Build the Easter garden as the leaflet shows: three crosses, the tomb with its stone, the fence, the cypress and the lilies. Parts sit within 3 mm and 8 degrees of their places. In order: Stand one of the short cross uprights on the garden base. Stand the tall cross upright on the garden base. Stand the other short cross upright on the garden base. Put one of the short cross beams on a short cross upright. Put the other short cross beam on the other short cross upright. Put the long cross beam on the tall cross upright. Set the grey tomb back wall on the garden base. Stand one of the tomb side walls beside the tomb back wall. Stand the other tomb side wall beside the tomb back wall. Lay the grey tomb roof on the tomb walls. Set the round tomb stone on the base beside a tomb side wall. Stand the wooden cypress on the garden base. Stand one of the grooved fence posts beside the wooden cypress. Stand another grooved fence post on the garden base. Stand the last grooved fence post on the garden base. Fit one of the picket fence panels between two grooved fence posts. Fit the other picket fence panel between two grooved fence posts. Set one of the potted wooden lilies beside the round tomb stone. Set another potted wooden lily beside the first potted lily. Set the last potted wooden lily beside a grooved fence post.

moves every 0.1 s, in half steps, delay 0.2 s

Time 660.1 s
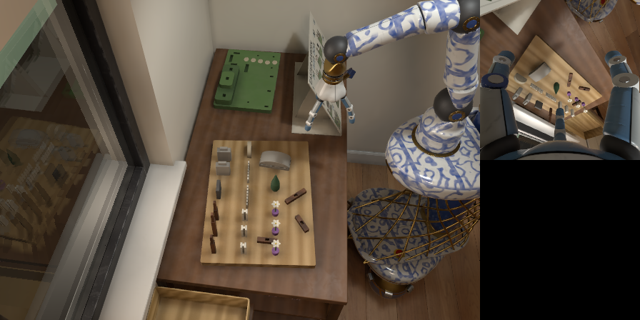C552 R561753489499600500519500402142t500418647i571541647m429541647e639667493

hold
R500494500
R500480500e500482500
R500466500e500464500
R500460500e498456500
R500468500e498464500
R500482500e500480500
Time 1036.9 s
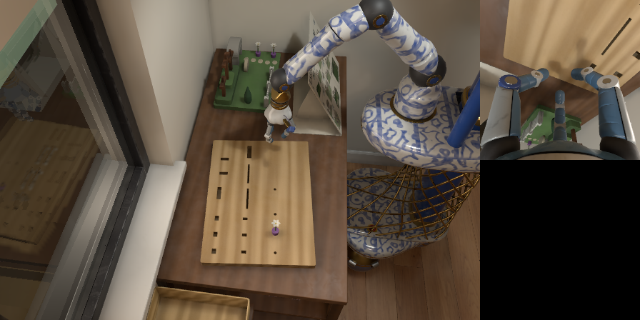C552 R523793501494600499401494510041t500471647i525514647m475514647e589679515

R493498392498498501500
R495498391
R495498391498498501500
R495498391
R495498391498498501500
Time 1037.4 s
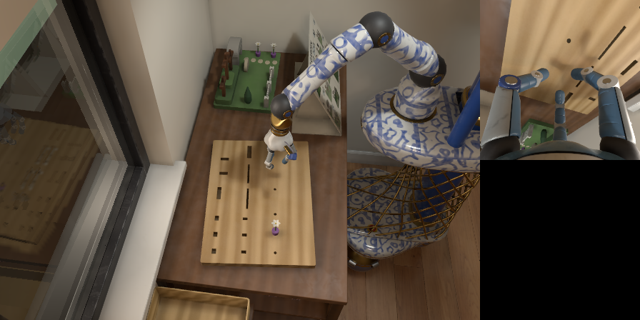C552 R522793472494600498400494508041t500471647i525514647m475514647e588684501

R495498391496498502500
R493498392
R493498392498498501500
R494498394
R496498398498498501500
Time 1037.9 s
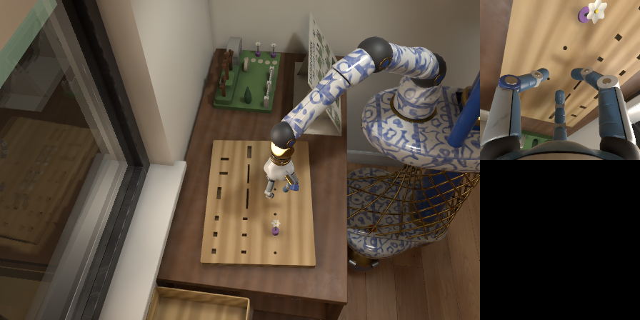C552 R521792443494600496400494506041t500471647i525514647m475514647e586694487

R496500413497498503500
R495504432
R496512460
R499516481
R500512494
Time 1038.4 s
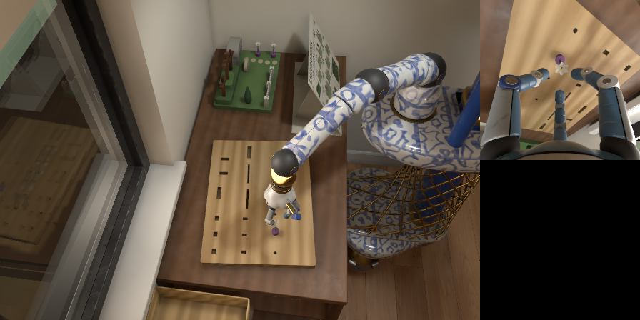C552 R520793420493600496400494505041t500471647i525514647m475514647e585710474

hold
hold
hold
hold
R499514503499498498500
R499530503
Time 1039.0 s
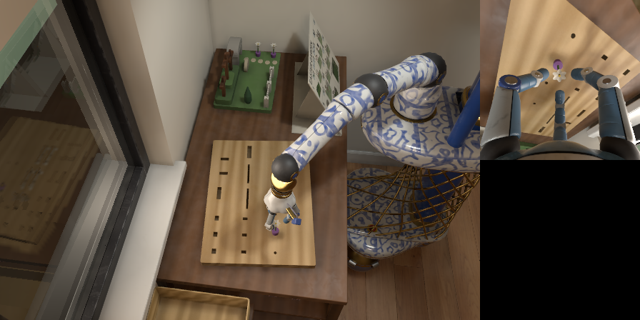C552 R520795418493600495400493505041t500471647i525514647m475514647e584713473

R498546501499500498500
R500554500
R500556500
R500554500
R500542500
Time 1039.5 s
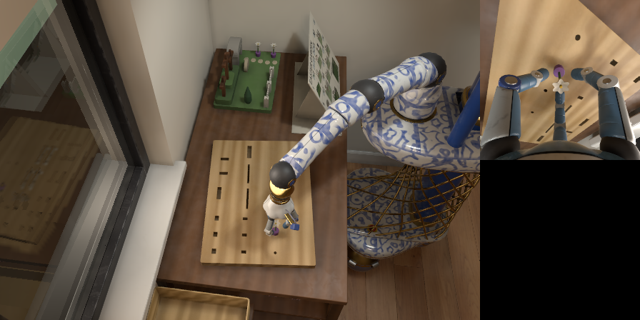C552 R520805419495600495400495504041t500471647i525514647m475514647e583718473

R500526500
R501512502
hold
R500500500
hold
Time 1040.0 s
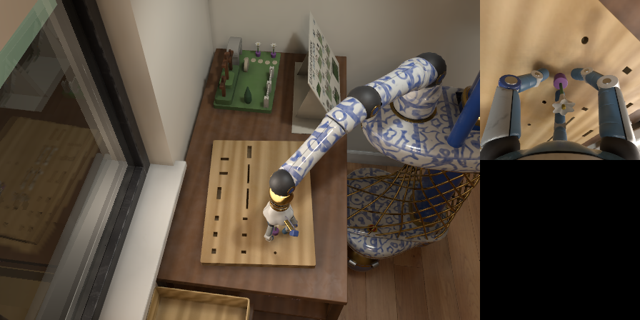C552 R520813419494600495400495504041t500471647i525514647m475514647e582723472

Rt500503500i498498500m503498500
Rt500505500i496497500m505497500
Rt500505500
Rt500506500i496498500m505497500
Rt500505500i495498500m505497500
Rt500505500i496498500m505497500
Rt500505500i496497500m505497500
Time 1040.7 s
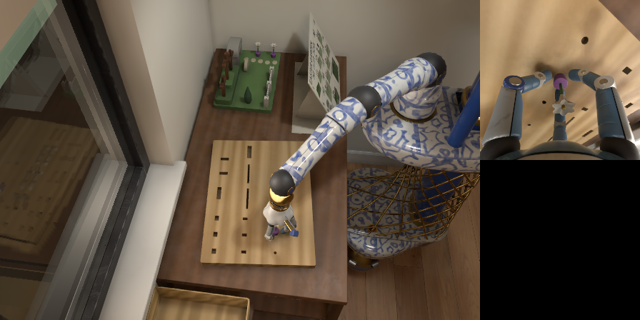C552 R520813419494600495400495504030t500477647i521512647m480511647e582723472

Rt500505500i496497500m505497500
Rt500501500i498499500m501499500
Rt500504498i495498498m505497497
Rt500507496i491495495m509495494
Rt500510495i488493493m512493493
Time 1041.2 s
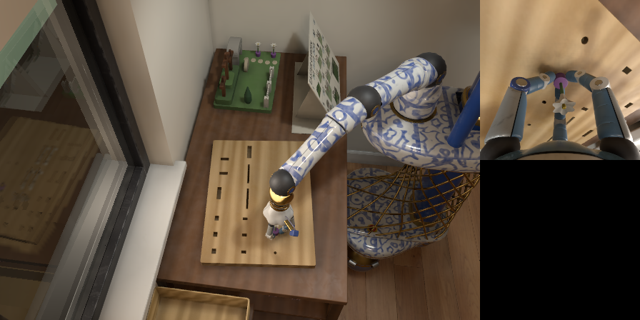C552 R520813419494600495400495504020t500483648i517510647m485509648e582723472

R500496500t500509496
R500486500
R501476502i490494495
R500470504m511494494
R501470513
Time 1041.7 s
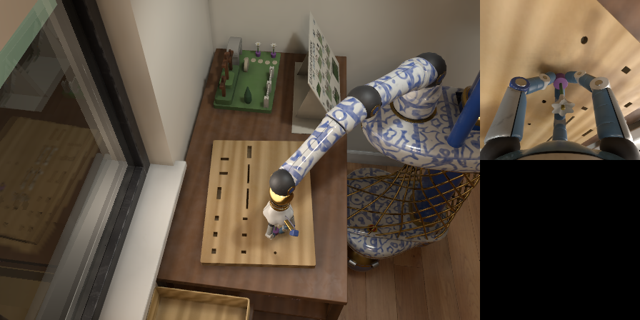C552 R520812419494600495400495504018t500484646i515509646m486508646e582723472

R502478536
R502486562
R502490588500502500500
R504490602
R505490611
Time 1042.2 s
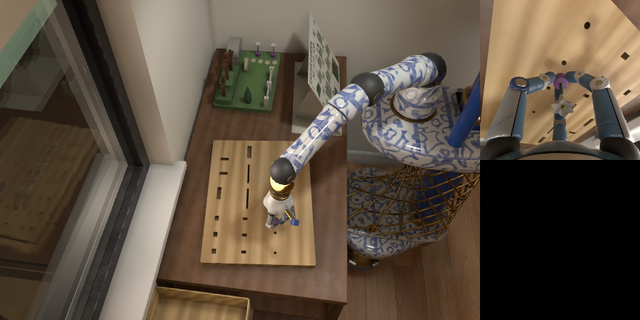C552 R520806426494600494400494504018t500484646i515509646m486508646e582712476

R505492611501502497500
R505492611
R505490611502502499500
R505490611502502499500
R505492611
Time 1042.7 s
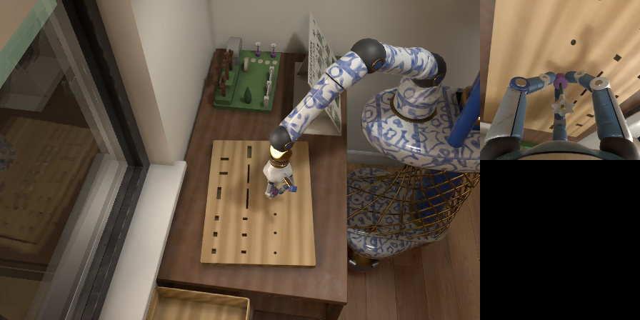C552 R520804454494600494400494506018t500484646i515509646m486508646e583695491

R503492610501502497500
R503490610i490493495m511495495
R503490610502502499500
R505492611
R505490611500502500500t500507497i492494496m510496496
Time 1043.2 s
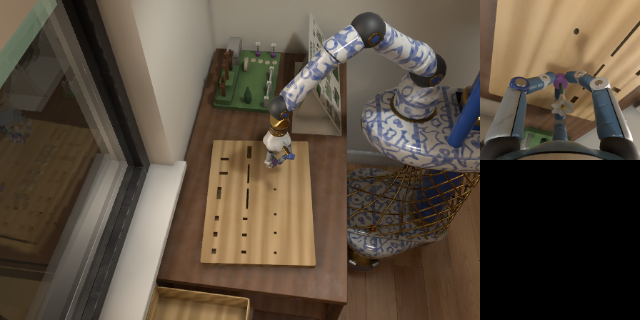C552 R521802483494600495400495508018t500484646i515509646m486508646e584686507

R505490609500504500500t500506498i493495497m508497497
R505490611
R504492611t500506497
R504490611m507496496
R505490609502502499500
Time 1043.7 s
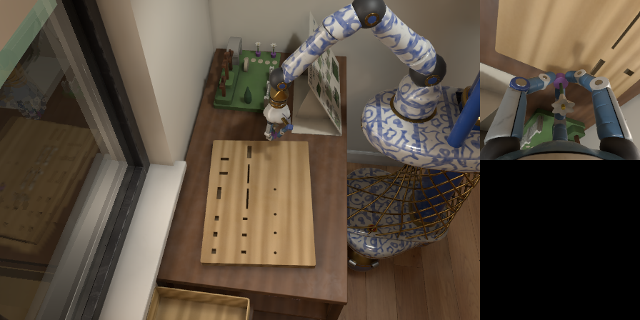C552 R522799513494600495401494510018t500483647i516509647m486508647e586681522

R505490609
R503492610500502500500
R504492611499502498500
R505490609502504499500
R505490609
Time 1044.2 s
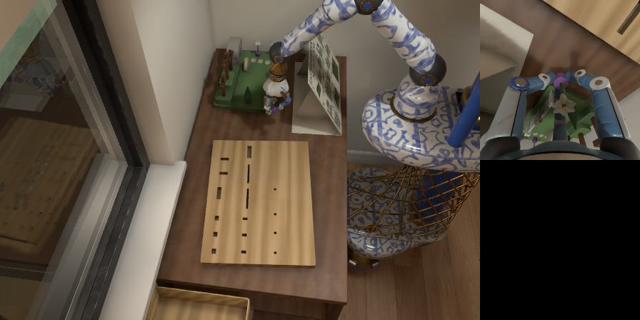C552 R523797542494600495401494511018t500483646i516509647m486508646e588681537

R505490609
R505490611500502500500
R504492611
R504494611500502500500
R505496609
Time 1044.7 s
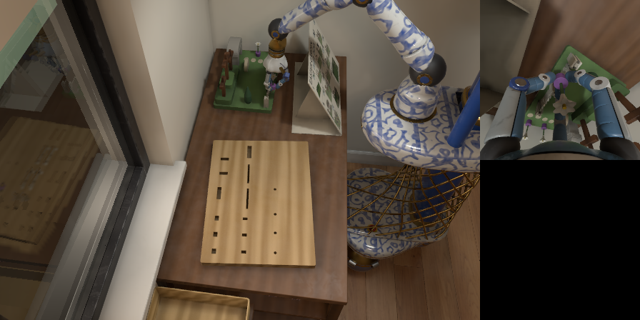C552 R524794571494600496401495513018t500483646i516509647m486508646e589684550

R505498609503502501500i492496496m507496497
R503502610503502501500
R503514605
R503530599500502500500
R502548582t500507497i491494495m509495496
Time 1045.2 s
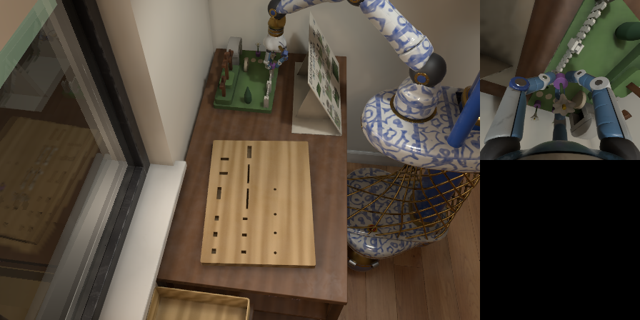C552 R525794601495600496401495514018t500484646i516509646m486508646e589693564

R502558562501502502500t500508496i490494494m510494495
R500552537i489494494
R500536515m511494495
R499518503t500507497i491494496m509495496
Rt500505498i493495497m508496497
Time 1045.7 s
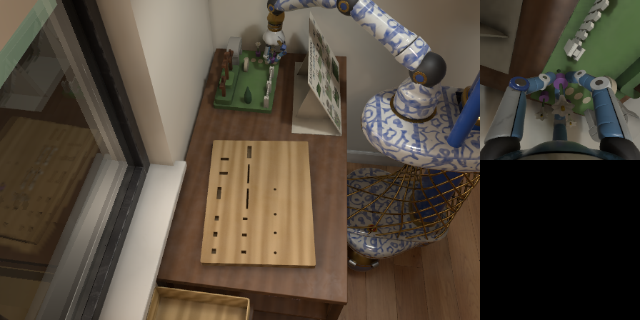C552 R525805620495600496401495516018t500484646i515509646m486508646e587710576

hold
hold
R500500500
hold
hold
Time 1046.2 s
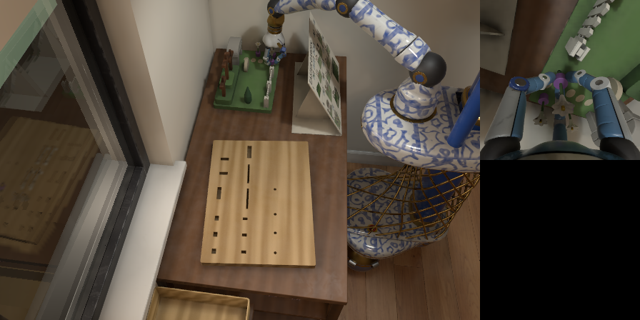C552 R525808620494600496401495516018t500483646i516509646m486508647e587711576

hold
R500502500502500499500
R500506500504500500500
R499508498
R501508497503500501500
R500508500
R500508500
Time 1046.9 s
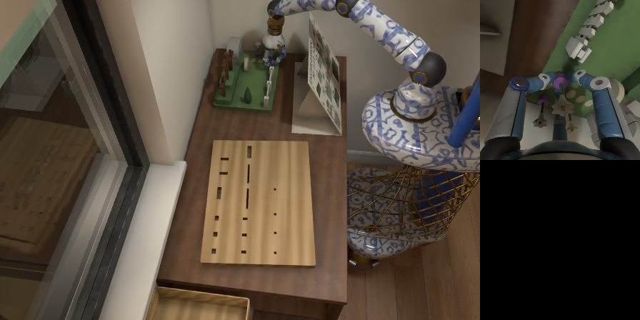C552 R525809620494600498401494516018t500483646i516509646m486508647e586711576

R500510500
R502510499
R500510500
R500510500
R500510500
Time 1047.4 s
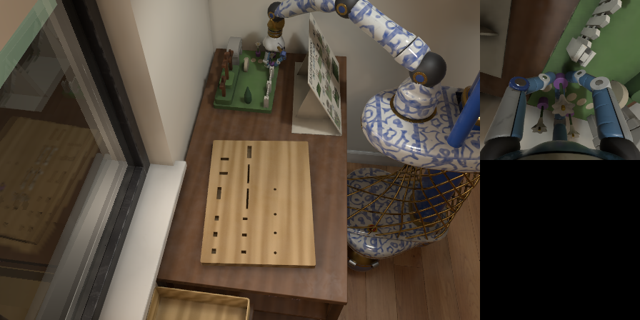C552 R525811620494600499401494515018t500483646i516509646m486508647e586712576

R500508500
R500506500
hold
hold
Rt500503499i496497498m504498498
Rt500499500i499500500m500499500
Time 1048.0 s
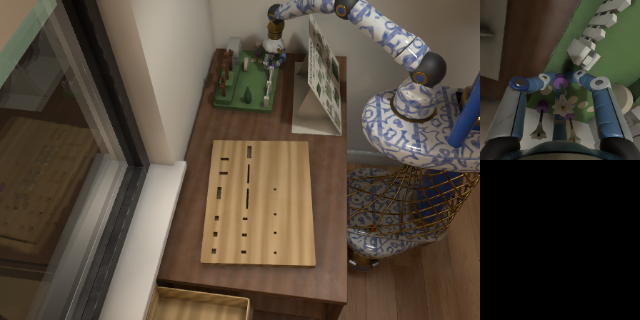C552 R525814620494600499401494515018t500483646i516509646m486508647e585713576

Ri501500500m499500500
Rt500498500i502501500m499501500
Rt500498500i502501500m498501500
Rt500497500i502501500m498502500
Rt500490500i507504500m491506499
Rt500488500
Rt500488500
Rt500492500
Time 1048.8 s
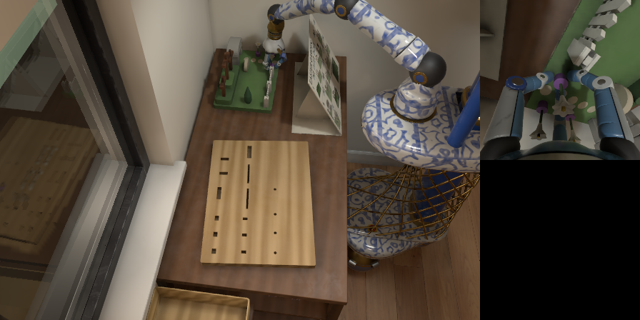C552 R525814620494600499401494515028t500479646i520511646m482510647e585713576

Rt500498500
R500500500t500503500
hold
Rt500503500
hold
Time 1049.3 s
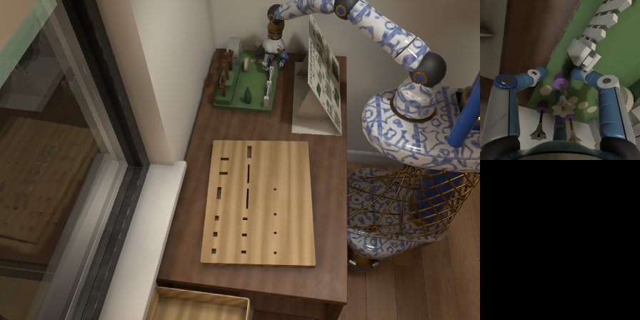C552 R525814620494600499401494515043t500468646i525514646m475514646e585713576

R500494500
R499482498
R499464498
R499446498
R502432499
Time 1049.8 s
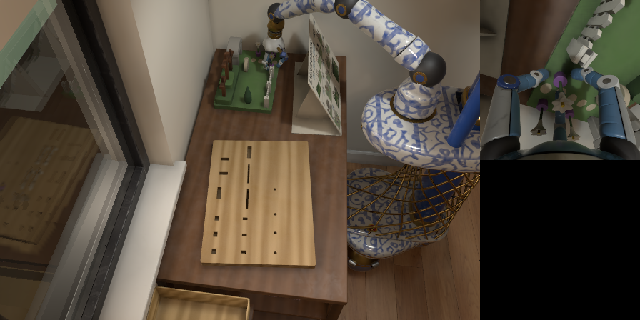C552 R525811620494600499401494515041t500471646i525514646m475514646e586712576

R502426499
R498428490
R494434474
R488432457
R487424445
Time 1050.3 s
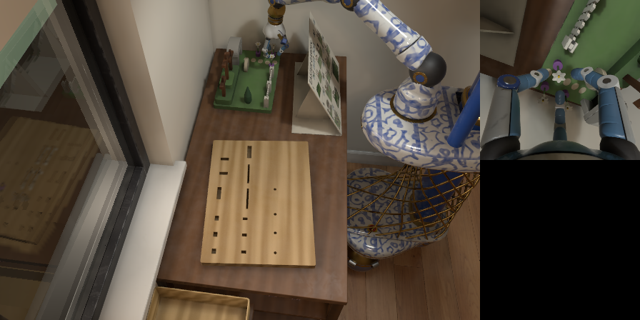C552 R525794619493600499401494516041t500471646i525514646m475515646e588703573

R487418438
R485416435
R486420436
R487428443
R489442455
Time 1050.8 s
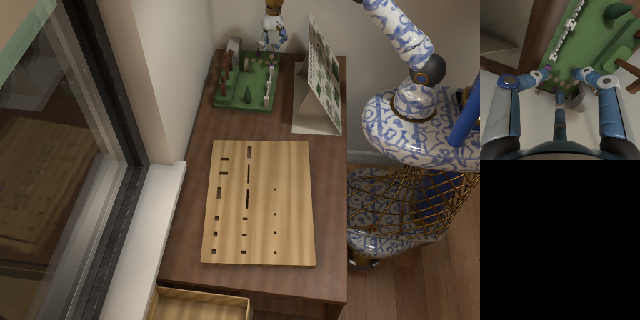C552 R521773603493600499401493516041t500471646i525514646m475515646e591689563

R494460470500500500500
R497478484
hold
R499498498
hold
